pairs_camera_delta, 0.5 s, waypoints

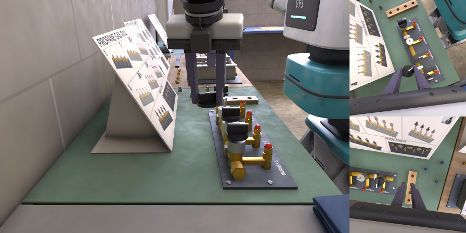R 116 -174 871, 3 93 37, 4 -38 93, 21. L 68 -40 569, 11 77 63, 96 8 -27, 40. Base. Camera 316, -3 -93 -37

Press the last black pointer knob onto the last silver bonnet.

R: position x=+0 y=+1 z=+0 | L: position x=+44 y=-30 z=+89 rotation rx=+0.6 ry=+13.8 rz=+5.1 grip=-10 | base forward=+0 left=+0 turn_left=+0.0
